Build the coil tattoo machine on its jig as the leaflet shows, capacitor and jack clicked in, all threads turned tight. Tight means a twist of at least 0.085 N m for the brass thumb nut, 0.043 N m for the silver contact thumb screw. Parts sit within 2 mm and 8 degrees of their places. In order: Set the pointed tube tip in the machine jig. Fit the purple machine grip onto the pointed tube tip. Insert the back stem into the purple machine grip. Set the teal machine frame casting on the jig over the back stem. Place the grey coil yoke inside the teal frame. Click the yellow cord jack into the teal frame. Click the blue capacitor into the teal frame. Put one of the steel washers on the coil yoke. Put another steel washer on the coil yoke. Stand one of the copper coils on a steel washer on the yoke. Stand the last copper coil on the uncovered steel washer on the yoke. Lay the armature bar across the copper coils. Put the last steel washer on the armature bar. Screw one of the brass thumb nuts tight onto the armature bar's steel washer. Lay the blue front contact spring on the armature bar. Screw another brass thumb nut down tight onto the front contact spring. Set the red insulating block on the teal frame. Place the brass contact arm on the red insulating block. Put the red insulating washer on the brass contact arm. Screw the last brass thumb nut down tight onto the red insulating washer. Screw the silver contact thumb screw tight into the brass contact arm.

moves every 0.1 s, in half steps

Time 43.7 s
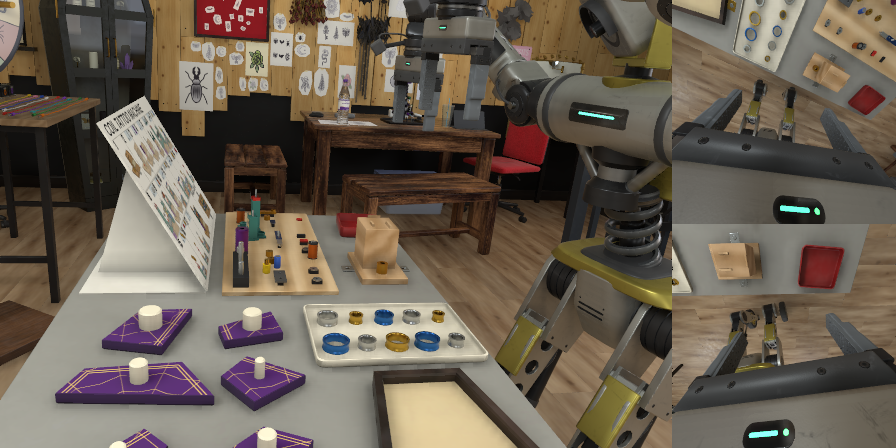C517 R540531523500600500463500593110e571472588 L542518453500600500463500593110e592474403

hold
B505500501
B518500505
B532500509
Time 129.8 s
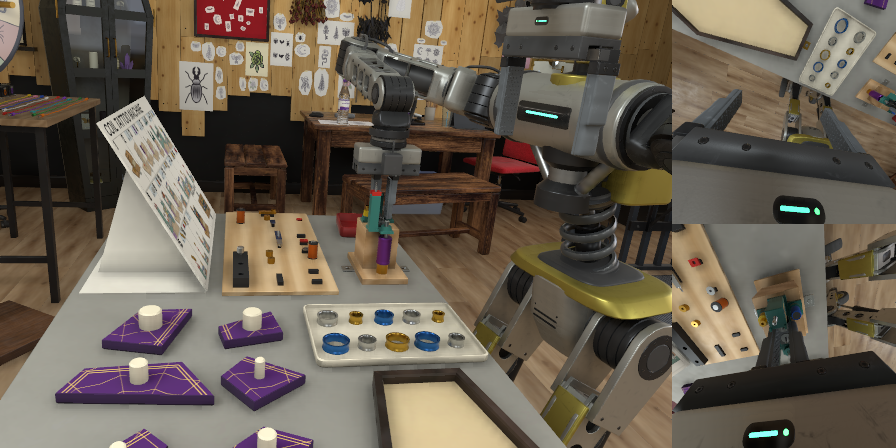C517 R525569488500600501599500517013e512502558 L554518392500600500466500594110e609490354

R500506500
hold
hold
R500500500498500500510
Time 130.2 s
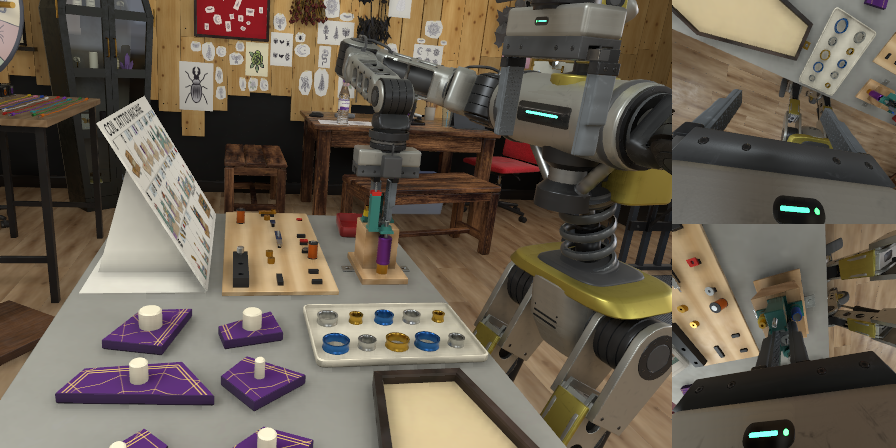C517 R525570488500600500599500517013e512503558 L554518392500600500466500594110e609490354

R500500500498500500505
hold
hold
hold
hold
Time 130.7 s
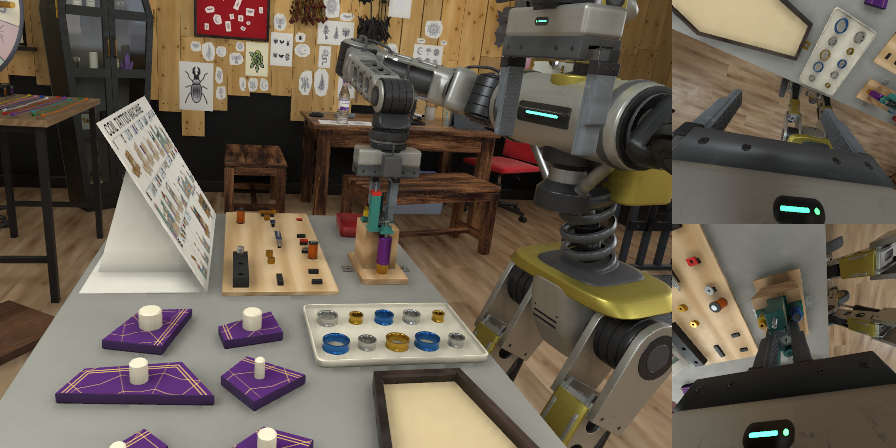C517 R525570488500600500599500517018e512503558 L554518392500600500466500594110e609490354

R500478500
R498454500
R484432502
R467422507
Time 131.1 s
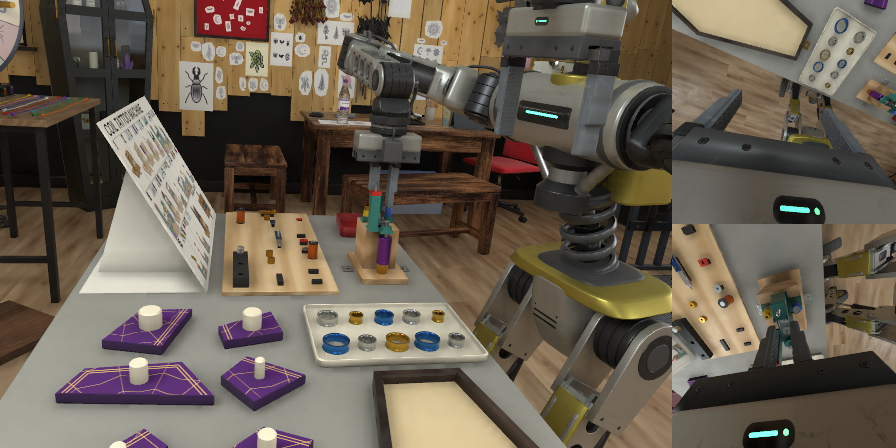C517 R524562488499600499599501517018e514499560 L554518392500600500466500594110e609490354

R437444513
R414478518502500500510e508502517
R404516519e502514512
R408542519e497524506
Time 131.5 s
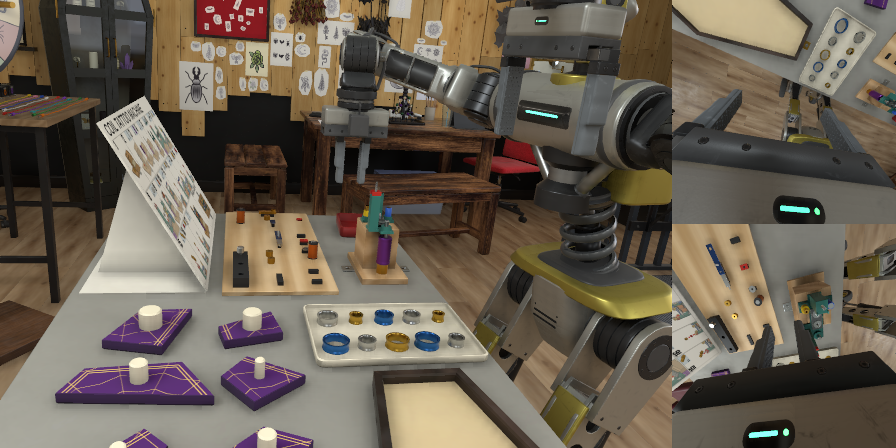C517 R507555491500600500599500517028e515499563 L554518392500600500466500594110e609489354

R427570514e494528503
R447586509
R470582504
R490568501
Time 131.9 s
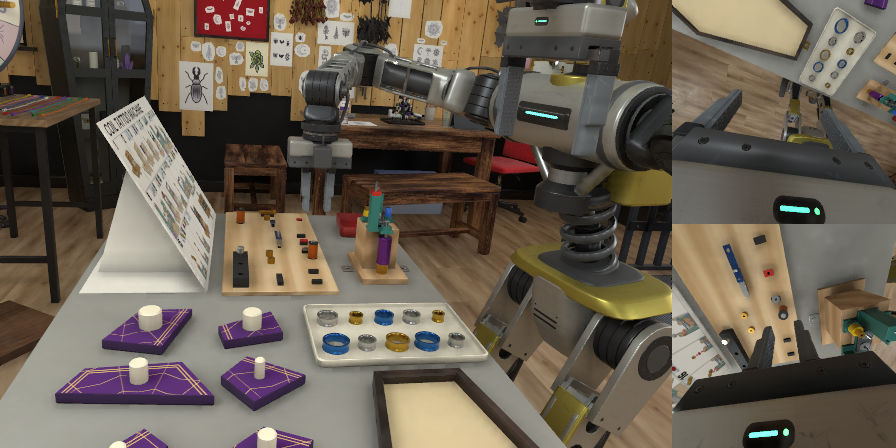C517 R495572494500600501599500517028e514506563 L554518392500600500466500594110e609490354

R500546500
R500528500498498500500
R500514500
R500508500500500500500
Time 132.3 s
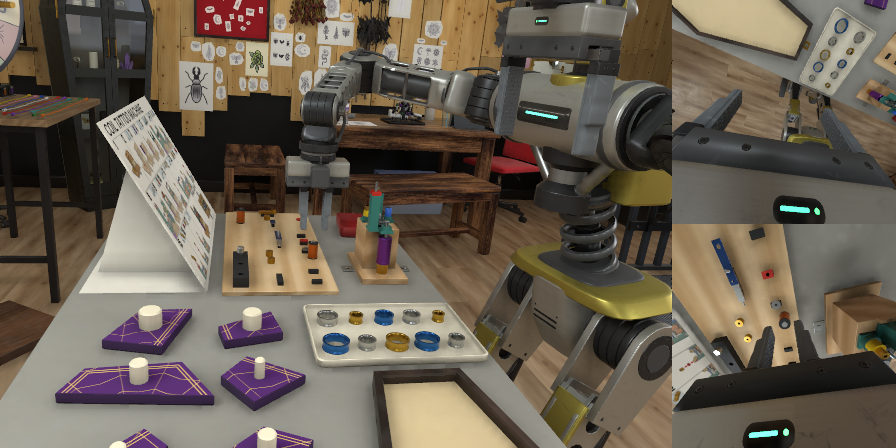C517 R495579494500600500598500518028e513509562 L554518392500600500466500594110e609490354

hold
R500502500
hold
hold
R500512500
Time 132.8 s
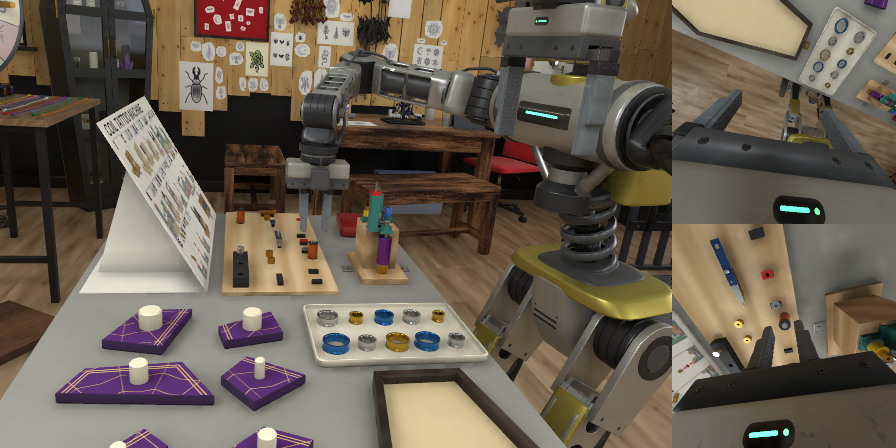C517 R495579494500600500598500517028e513509562 L554518392500600500466500594110e609490354

R500524500
R500528500
R500526500
R500524500
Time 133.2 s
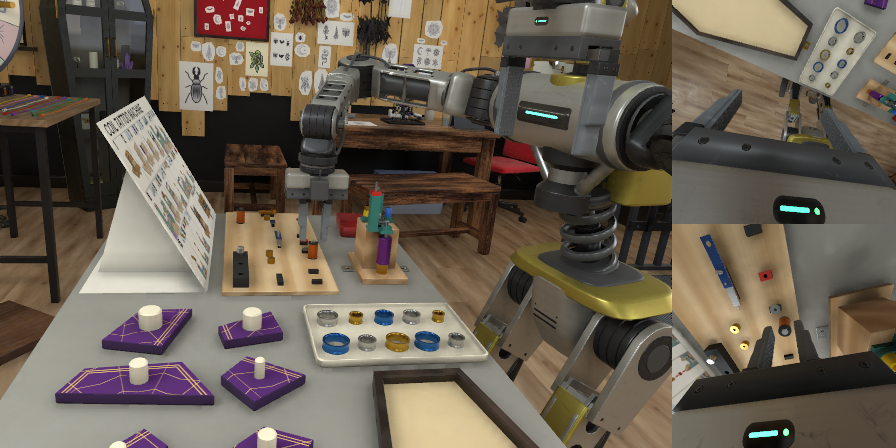C517 R495585494500600500598500517028e512511562 L554518392500600500466500594110e609490354

R500520500
R500512500
hold
hold
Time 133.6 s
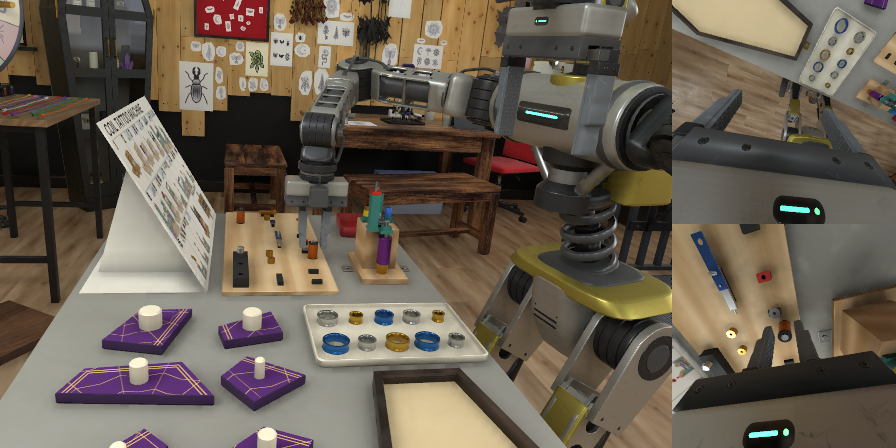C517 R495588494500600500598500517028e512513561 L554518392500600500466500594110e609490354

R500500500500500500471
hold
hold
hold
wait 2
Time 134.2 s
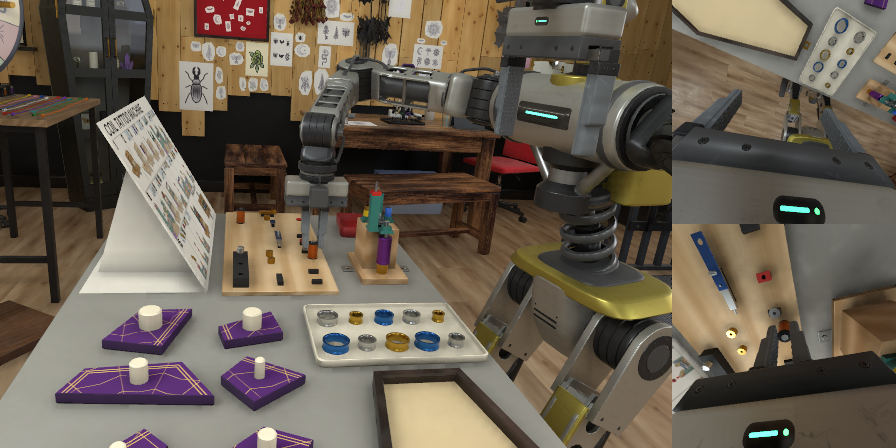C517 R495588494500600500598500517017e512513561 L554518392500600500466500594110e609490354

R504474499
R510444497
R527422492e507464507
R544414486e506458503
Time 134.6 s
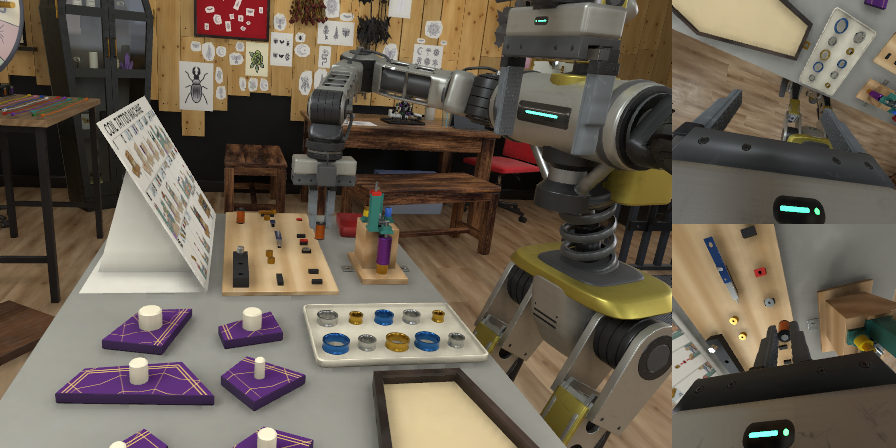C517 R498577493500600500598500517017e513508562 L554518392500600500466500594110e609490354

R556412484e506460497
R562414481e505460495
R564416481500502500500
R564416481
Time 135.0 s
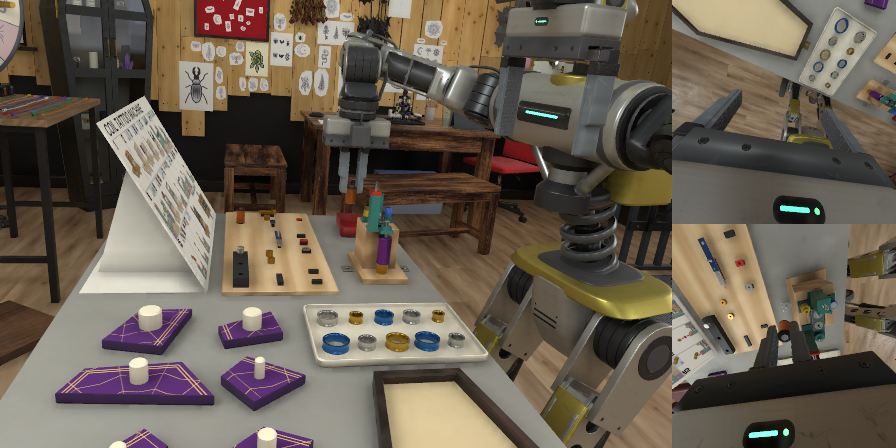C517 R511558489499600500599501517017e515499562 L554518392500600500466500594110e609490354

R564416481
R562428483
R550482485
R533540489e492502485
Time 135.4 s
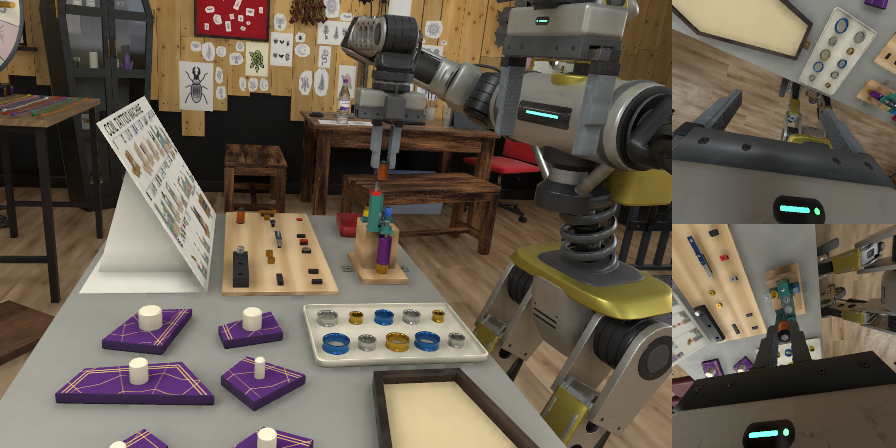C517 R524546486499600500599501516017e515492558 L554518392500600500466500594110e609490354

R516566496
R506562499
R502546500
R500528500
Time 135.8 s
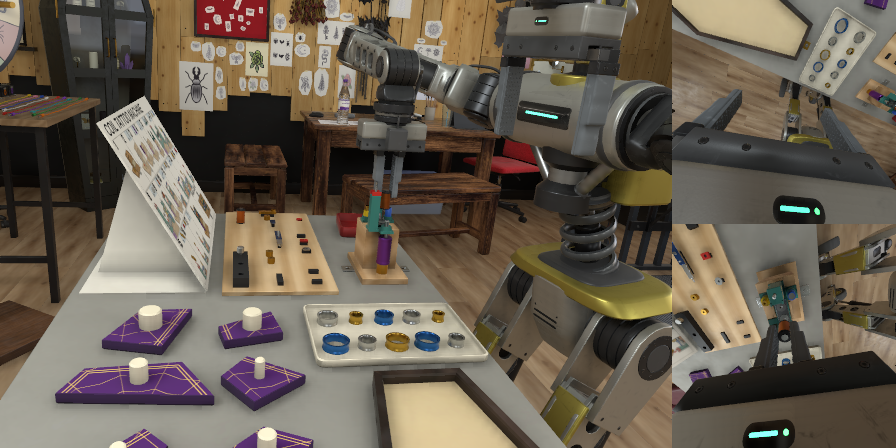C517 R526559485500600500599500516017e513496556 L554518392500600500466500594110e609490354

R498516500
R498510500
hold
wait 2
R500502500
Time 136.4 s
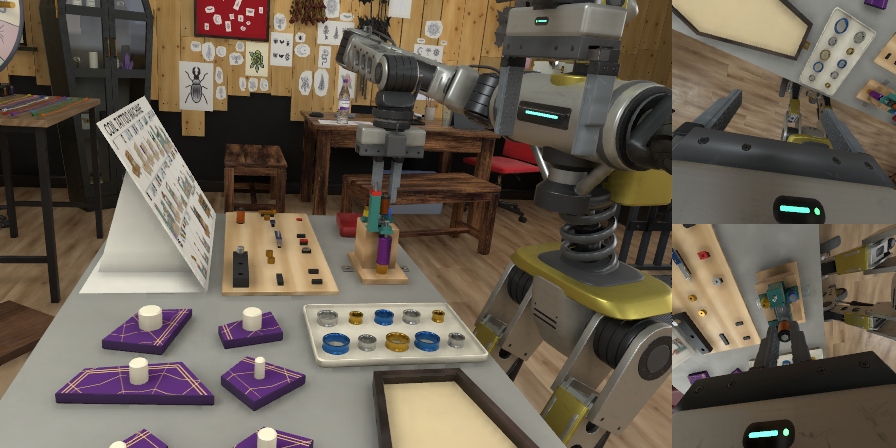C517 R526561485500600500599500516017e512498556 L554518392500600500466500594110e609490354

R500506500
R502510500
R502512500
R500512500
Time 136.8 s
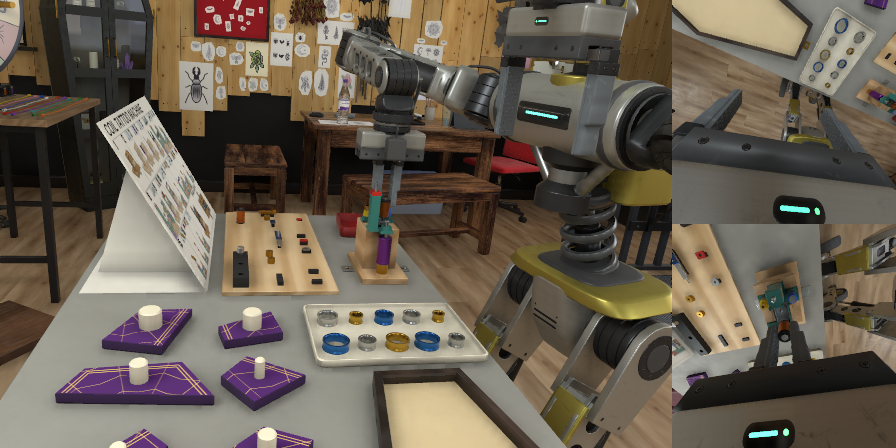C517 R526562485500600500599500516017e512499556 L554518392500600500466500594110e609490354

R500512500
R500510500
R500506500
hold
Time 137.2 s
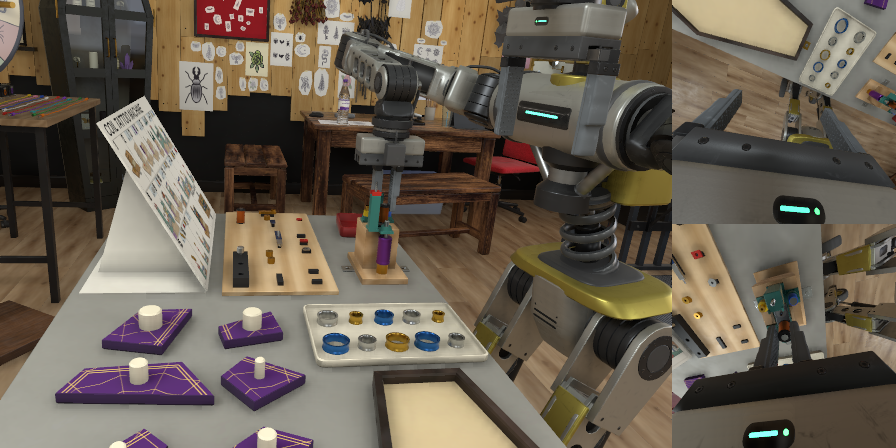C517 R526565485500600500599500516017e512500555 L554518392500600500466500594110e609490354

hold
R500500500500500500510
R500500500500500500506
hold
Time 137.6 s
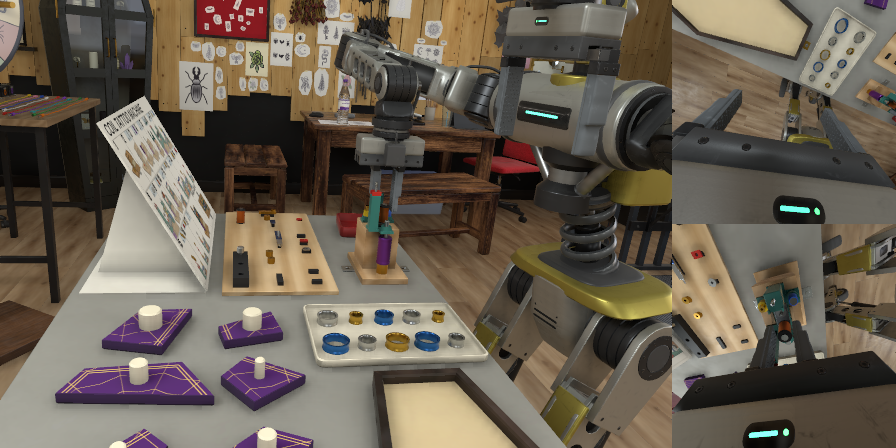C517 R526565485500600500599500516023e512500555 L554518392500600500466500594110e609490354

hold
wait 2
R500480500
R496458503
R480446515
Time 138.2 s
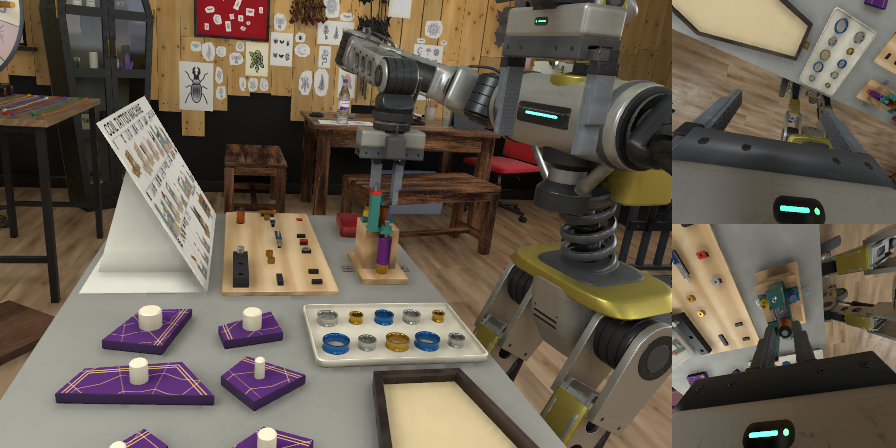C517 R525561485500600500599501516023e512498556 L554518392500600500466500594110e609490354

R460448532500500500505
R440476547e527504553
R425508557e528518555
R419526560
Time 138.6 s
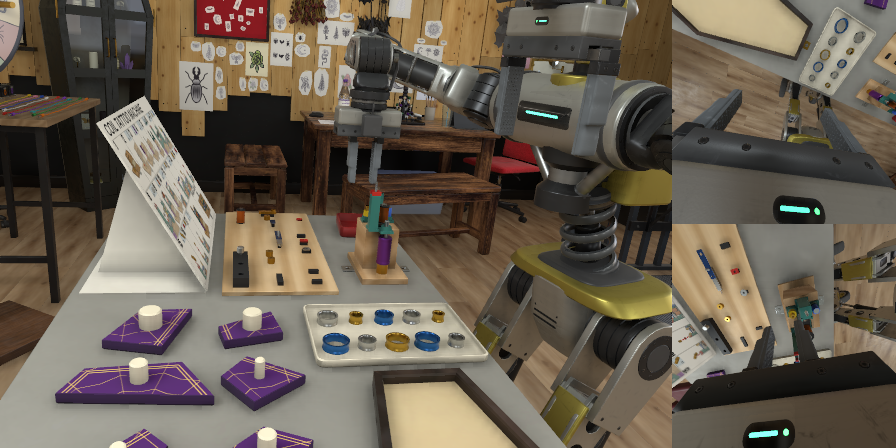C517 R516554493500600500599500516028e518499567 L554518392500600500466500594110e609490354

R420530562
R420530562
R420530562
R417528560
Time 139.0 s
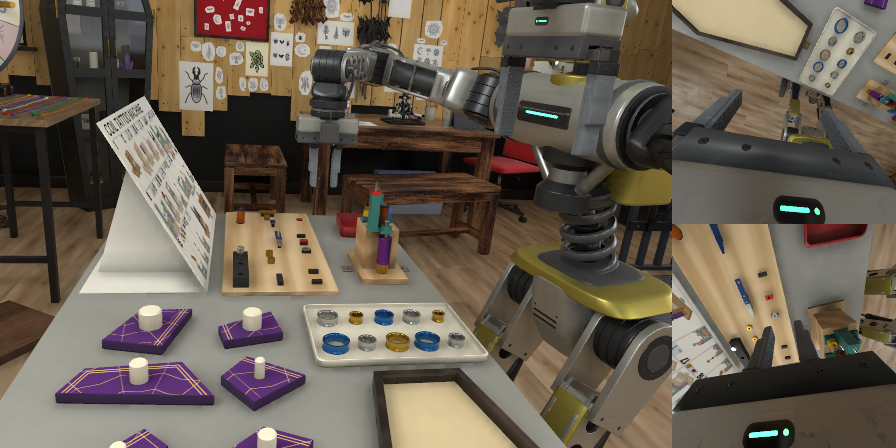C517 R496561508500600500599500516028e522505575 L554518392500600500466500594110e609490354

R419528560
R419528560
R419528560e498506498
R419528560e493504493
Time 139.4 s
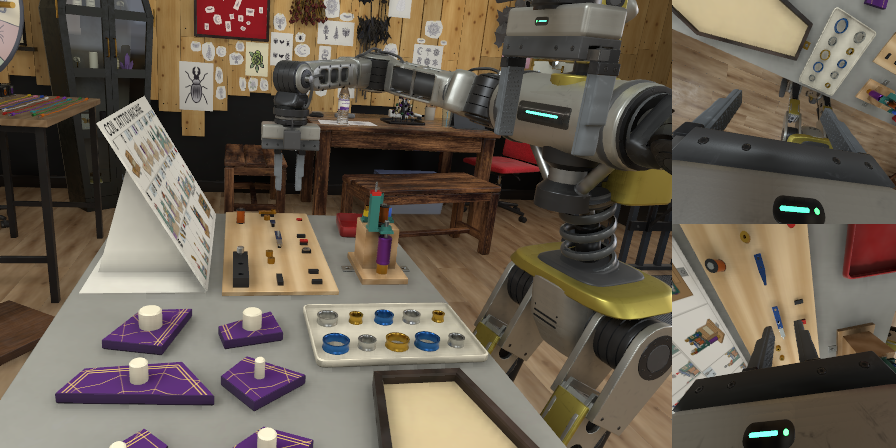C517 R480567519500600500599500516028e523508577 L554518392500600500466500594110e609490354

R419526560e491508491
R419528560e486510486
R421528557e481510478
R434524547e481506476
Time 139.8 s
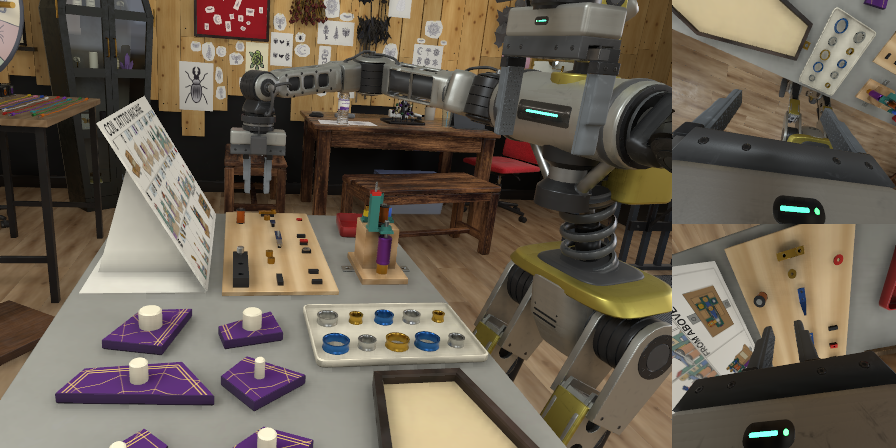C517 R463573532500600500599500516028e520510574 L554518392500600500466500594110e609489354

R452520535e483510480
R472518518500498502500e490508487
R487518508
R494512503
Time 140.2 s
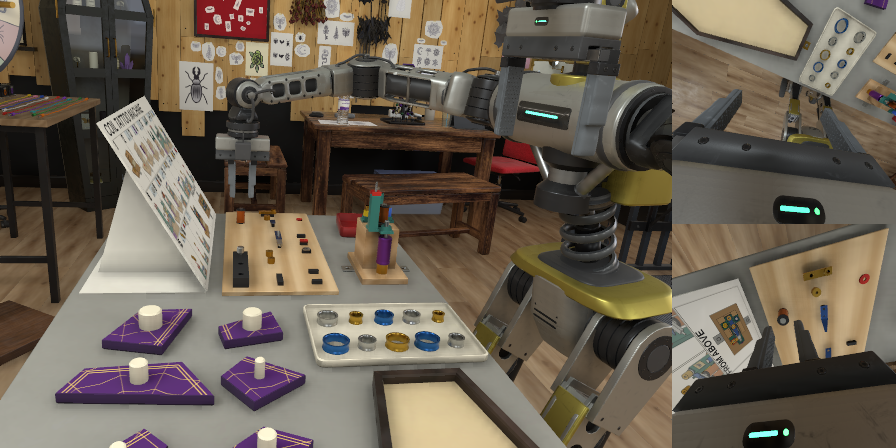C517 R454578539500600500599500517028e518512571 L554518392500600500466500594110e609490354

R498508500
hold
hold
hold
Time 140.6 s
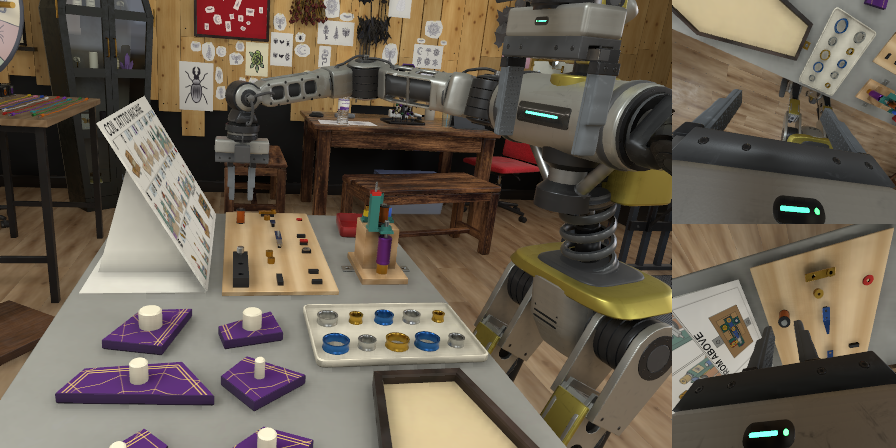C517 R454579539500600500599500517028e518512570 L554518392500600500466500594110e609490354

R500512500
R502524498
R502530500
R500526500
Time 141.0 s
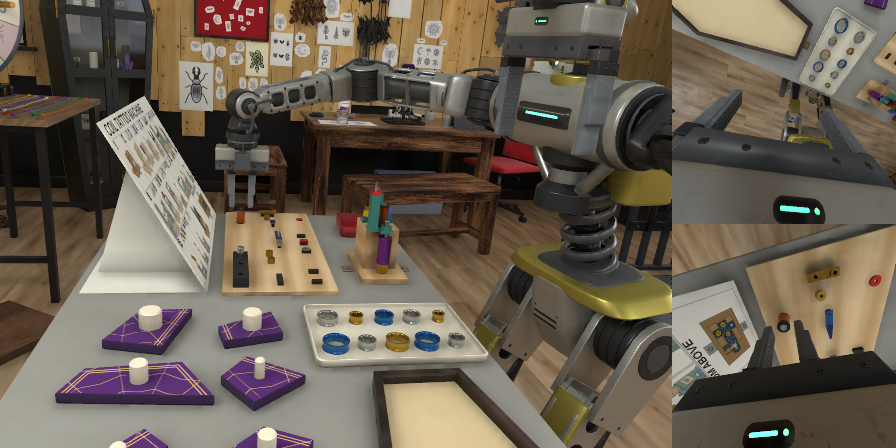C517 R454584539500600500599500517028e518514570 L554518392500600500466500594110e609490354

R500522500
R500520500
R500512500
R500504500
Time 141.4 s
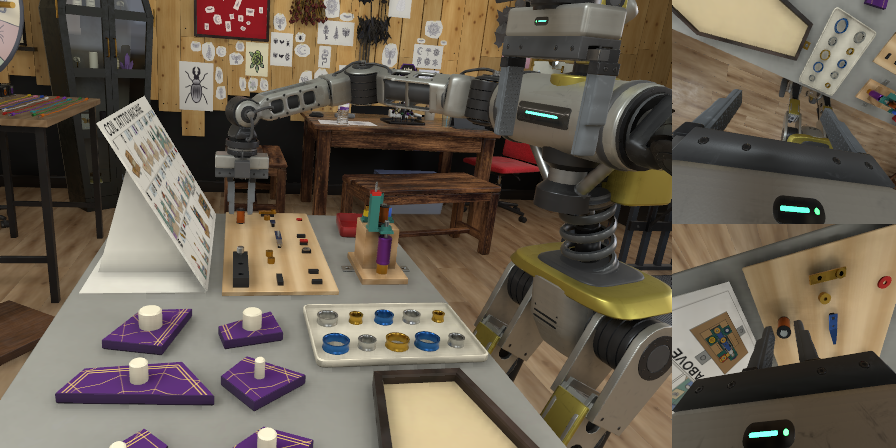C517 R454587539500600500599500517028e517515570 L554518392500600500466500594110e609490354

hold
R500500500500500500472
hold
hold
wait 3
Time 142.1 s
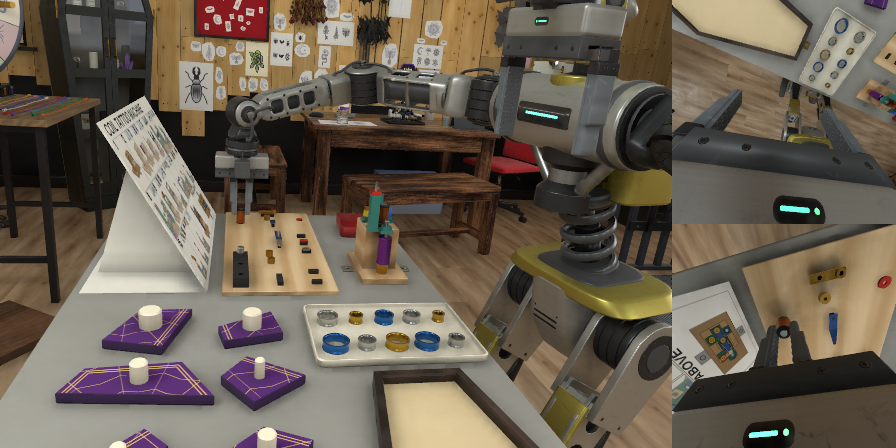C517 R454587539500600500598500517017e517515570 L554518392500600500466500594110e609490354

R502474500
R505446495
R528432480
R553434462
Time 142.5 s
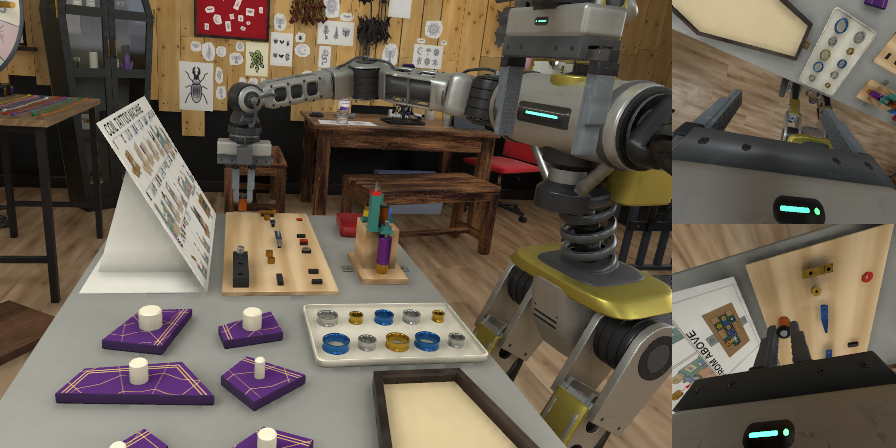C517 R456578537499600500598501517017e519512572 L554518392500600500466500594110e609490354

R572446450
R581458444
R585464440
R585466440e509482507
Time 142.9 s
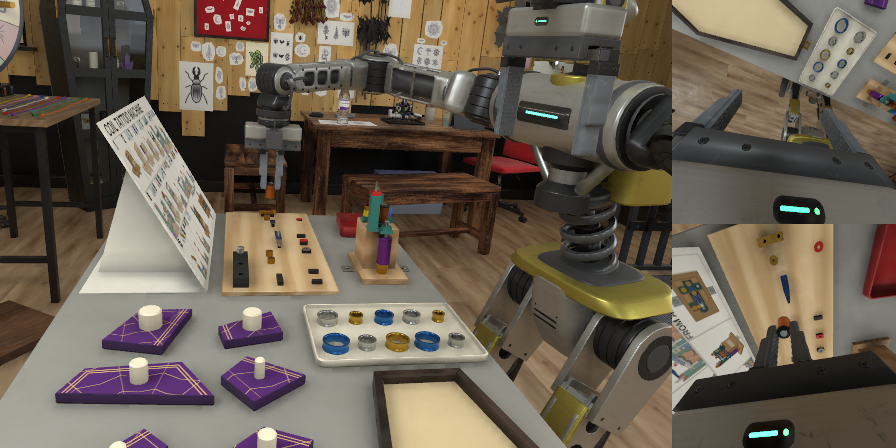C517 R473568525499600500598501517017e524509577 L554518392500600500466500594110e609490354

R585466440499502496500
R587466440
R587464440500500498500
R585464440
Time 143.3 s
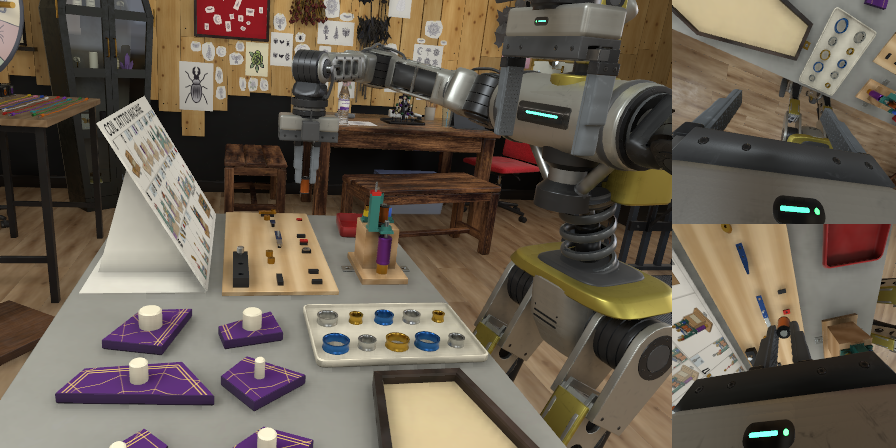C517 R491560513500600500599500517017e524506577 L554518392500600500466500594110e609490354

R585464440
R585466440
R585466440e481464464
R585468440
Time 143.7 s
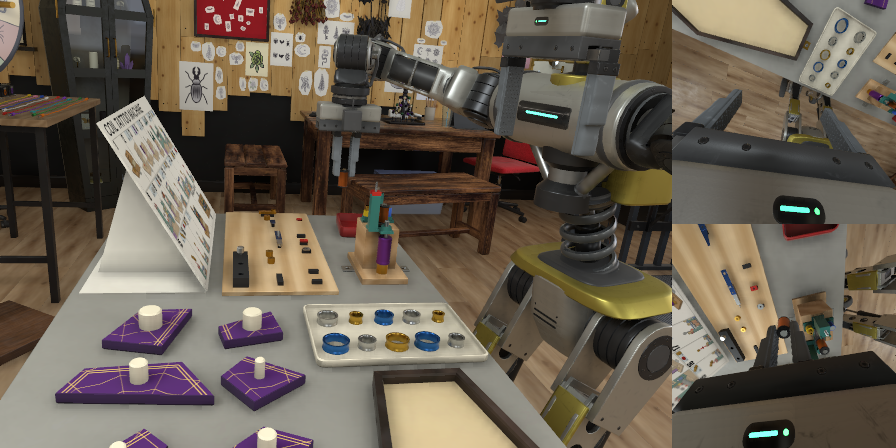C517 R509553500500600500599500517017e521500571 L554518392500600500466500594110e609490354

R583480442
R575500447
R548528465
R518550485
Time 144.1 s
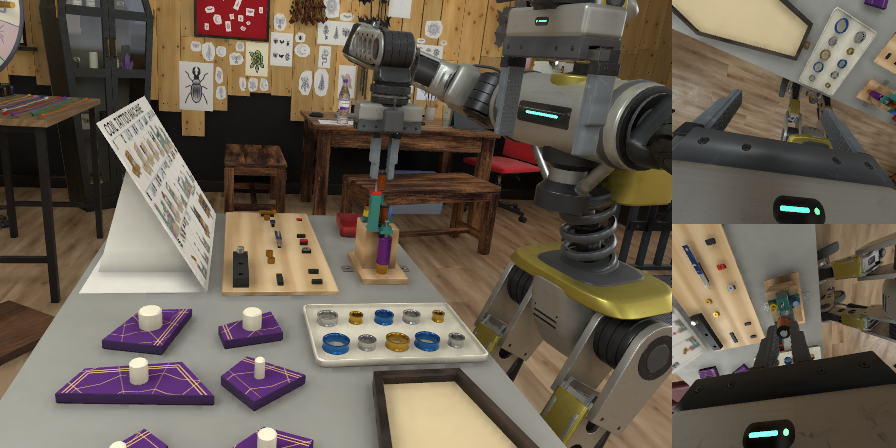C517 R525553490500600501599500517017e516495561 L554518392500600500466500594110e609490354

R504548497
R500530500
R500516500
R498508500
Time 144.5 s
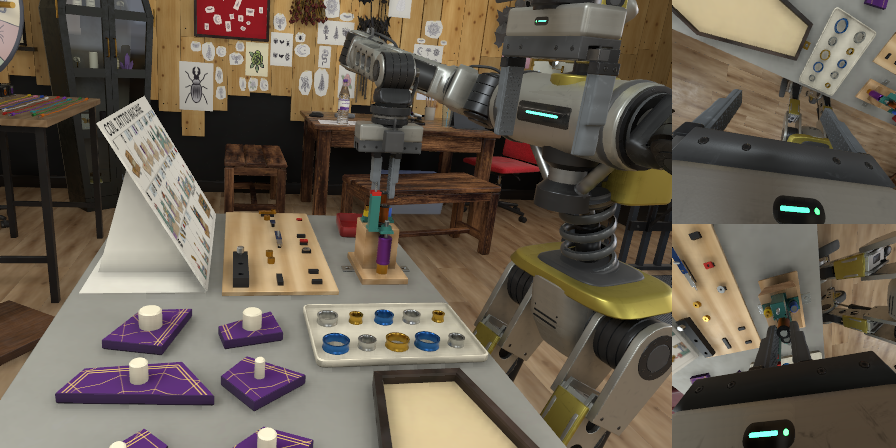C517 R525560489500600500599500517017e514499560 L554518392500600500466500594110e609490354

R498504500500502500500
hold
hold
hold
R500502500
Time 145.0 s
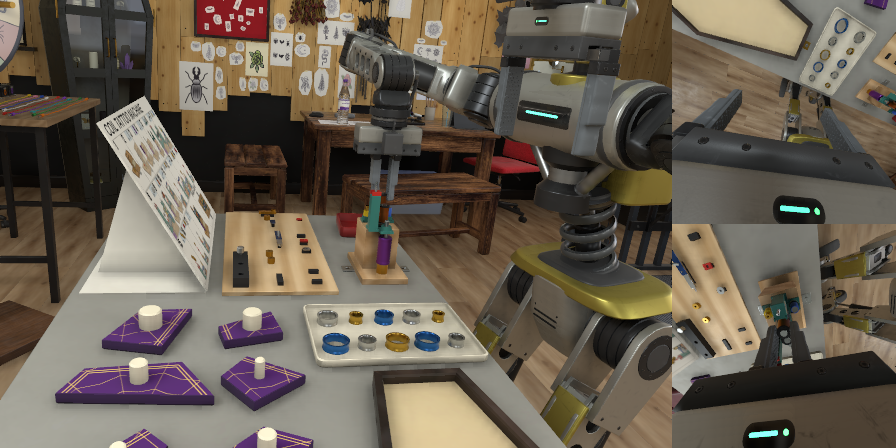C517 R525561489500600500599500516017e514499560 L554518392500600500466500594110e609490354

R500506500
R500510500500498500500
R500510500e500498498
R500512500
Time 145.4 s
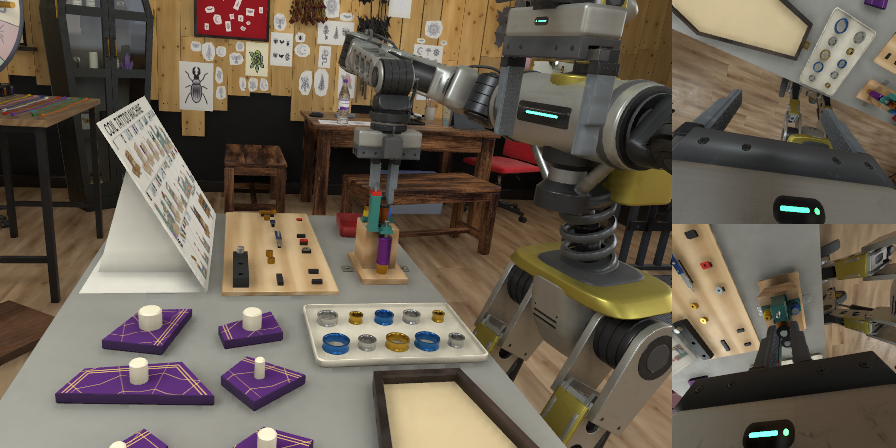C517 R525563489500600500599500517017e514499560 L554518392500600500466500594110e609490354

R500512500
R502510500
hold
hold
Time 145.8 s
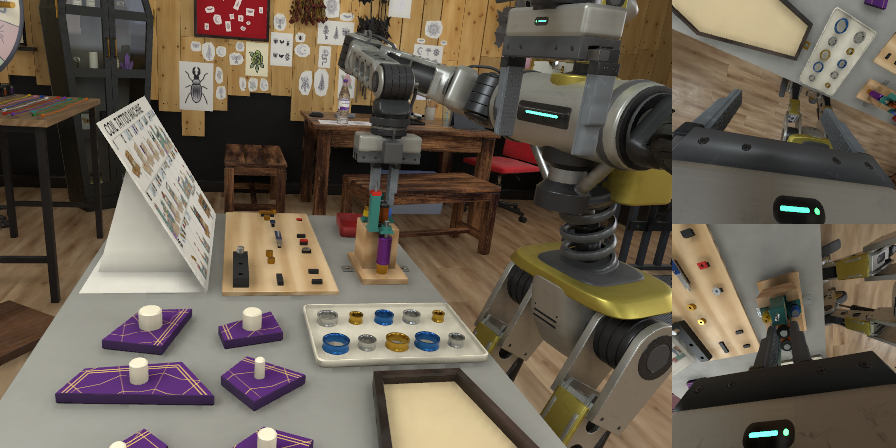C517 R525565489500600500599500517017e514500560 L554518392500600500466500594110e609490354

R500500500500500500510
R500500500500500500506
hold
hold
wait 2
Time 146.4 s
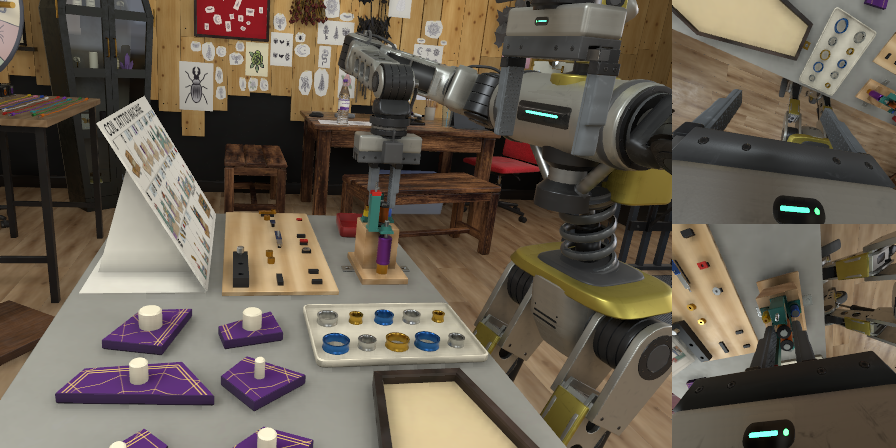C517 R525565489500600500599500517023e514500560 L554518392500600500466500594110e609490354

R498480500
R496458501
R479442509
R458444518500500500497
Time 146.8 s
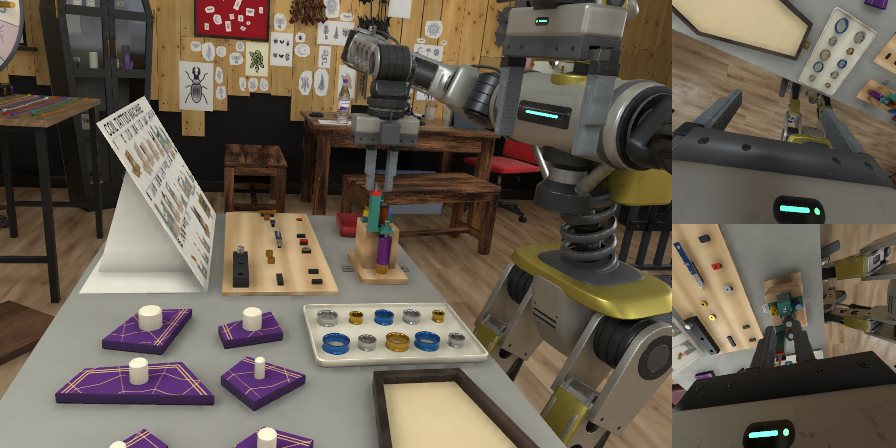C517 R522555491500600500599500517023e515497562 L554518392500600500466500594110e609490354

R437480529
R422524535
R414550538e510528527
R414554536
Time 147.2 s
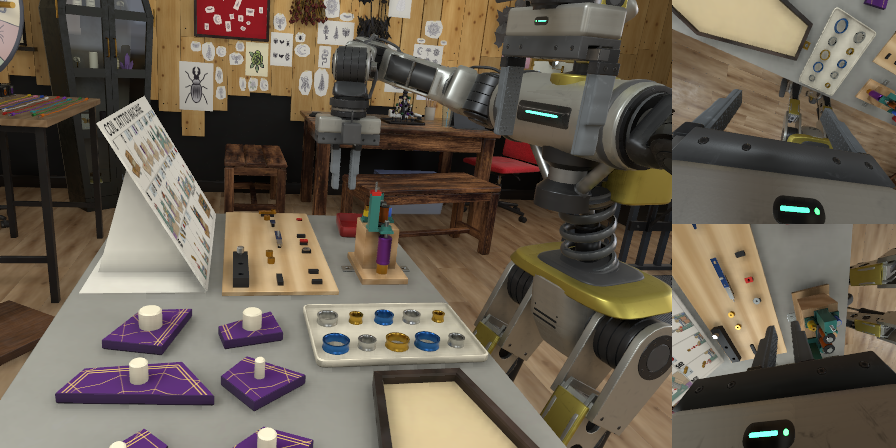C517 R505560498501600500599499517020e518501568 L554518392500600500466500594110e609490354

R416554536
R418556538
R416556536
R420554535
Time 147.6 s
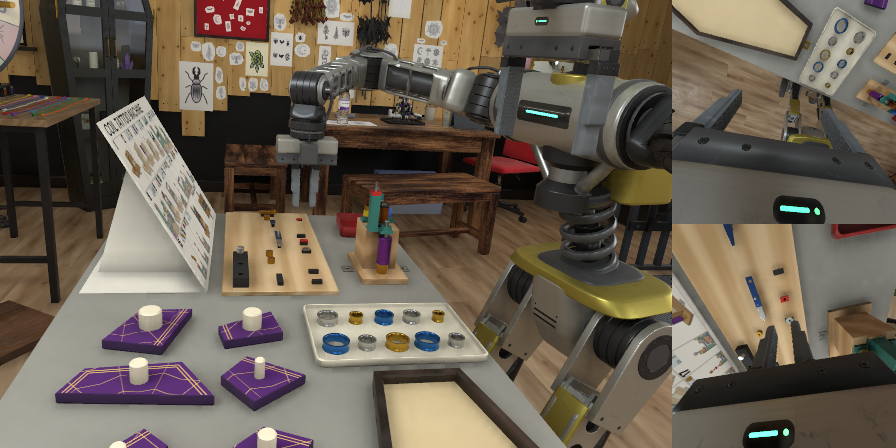C517 R489571505501600500599499517020e518507570 L554518392500600500466500594110e609489354

R433546529
R450538521
R469528512
R486522504
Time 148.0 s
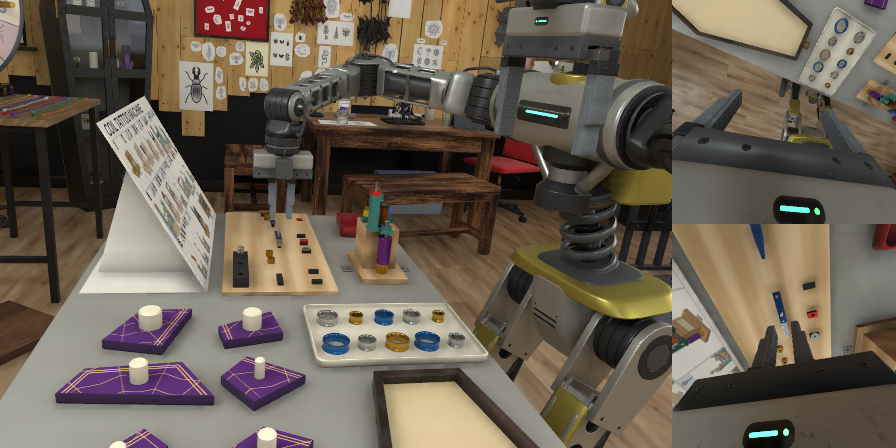C517 R478580510500600500599500517020e517511569 L554518392500600500466500594110e609489354

R496514501
R500508500
hold
hold
hold
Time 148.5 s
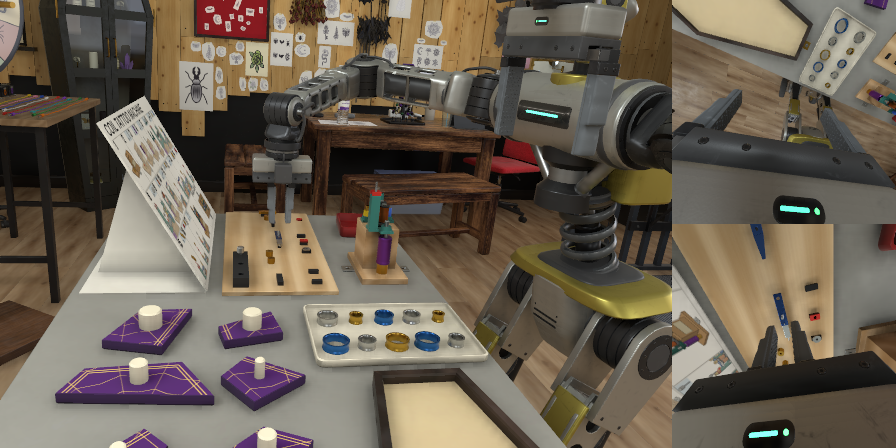C517 R478581510500600500599500517020e517511569 L554518392500600500466500594110e609489354

R500514500
R498528500500498500500
R500532500
R500528500
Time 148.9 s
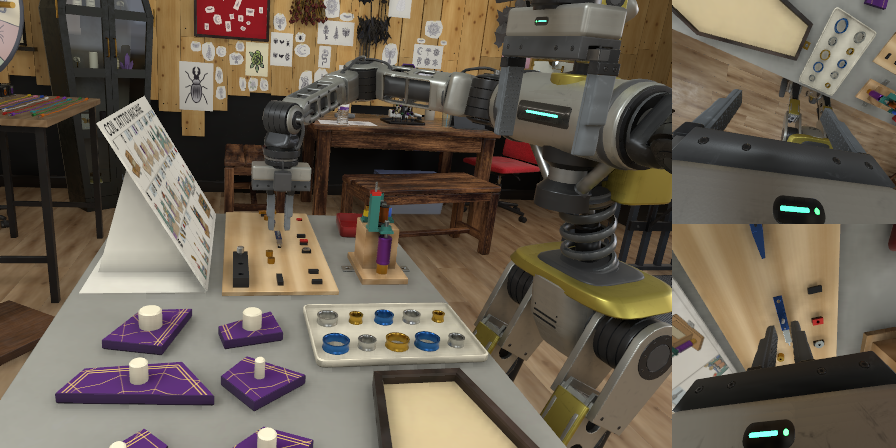C517 R477586510500600500598500518020e516513568 L554518392500600500466500594110e609489354

R500526500
R500524500e497504496
R500514500e497500496
Re500498500
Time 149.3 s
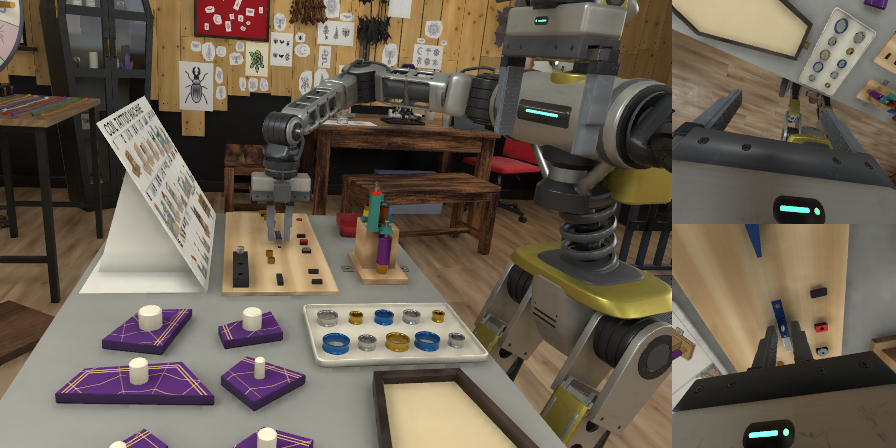C517 R477591510500600500598500518020e516514567 L554518392500600500466500594110e609489354

hold
R500500500500500500480
hold
hold
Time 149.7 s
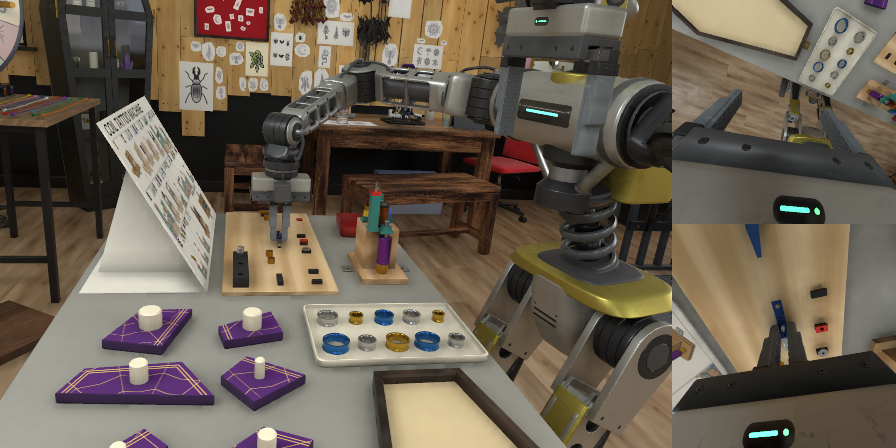C517 R477591510500600500598500518011e516514567 L554518392500600500466500594110e609489354

hold
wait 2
R502474500
R508446497
R523426489
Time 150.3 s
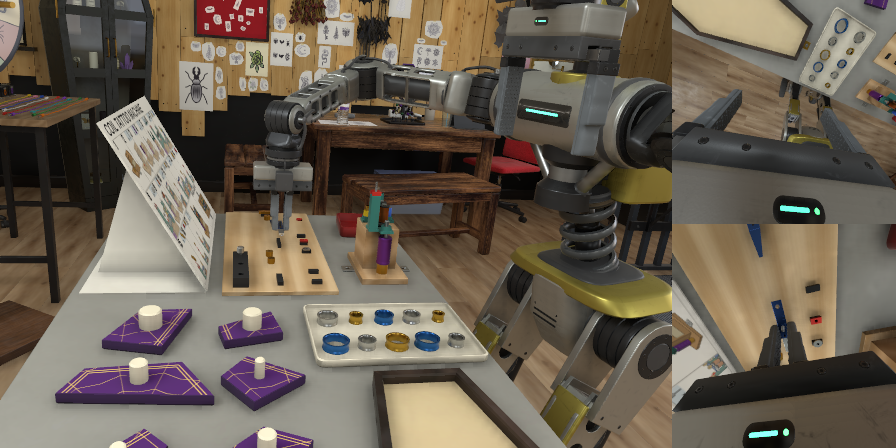C517 R479583509500600500598500518011e516512568 L554518392500600500466500594110e609489354

R542420480
R557424472
R568432468e506468501
R574436468
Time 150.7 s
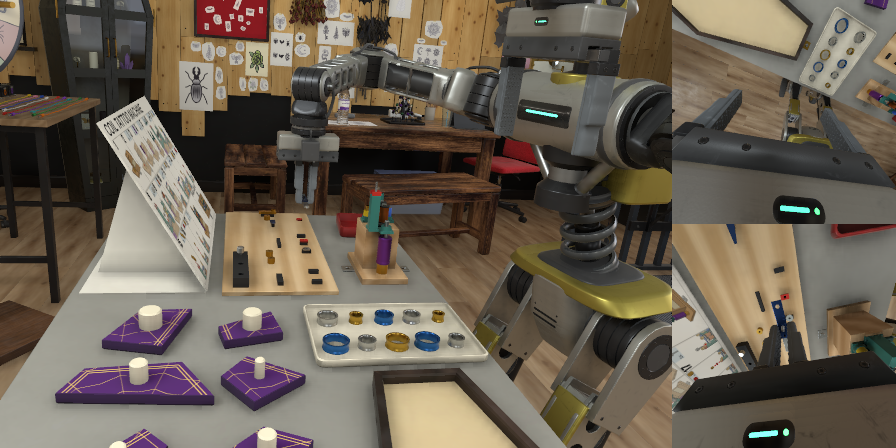C517 R492567503500600500598500518011e518506570 L554518392500600500466500594110e609489354

R574436466
R574436466
R574438466
R574438464500502500500
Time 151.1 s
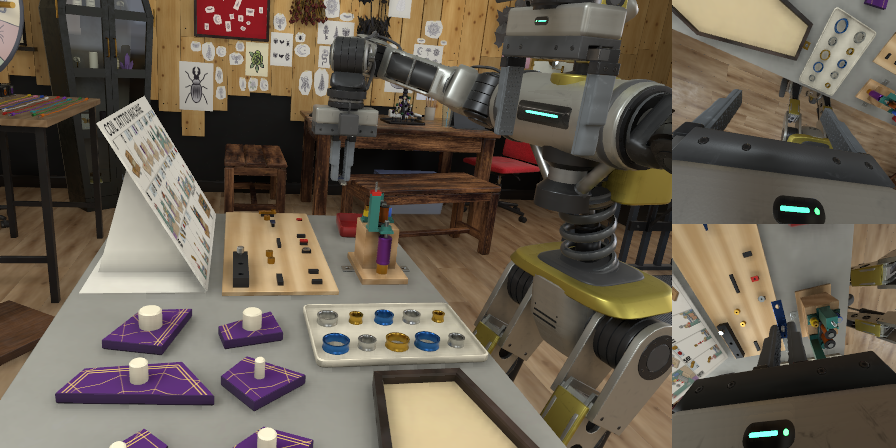C517 R508553496499600500598500517011e518500568 L554518392500600500466500594110e609489354

R576444463
R578466465e493462467
R574494466
R549524475500500498500
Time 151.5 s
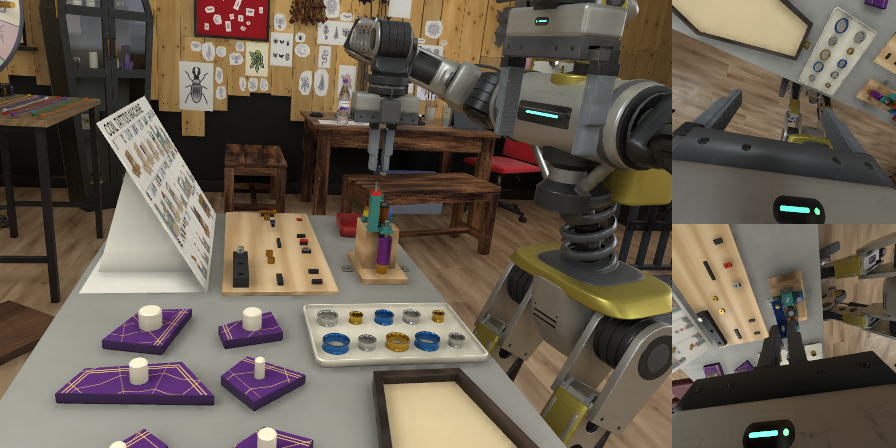C517 R523548489499600500599501517011e517493561 L554518392500600500466500594110e609490354

R525542489
R508540497
R502528500
R500516500
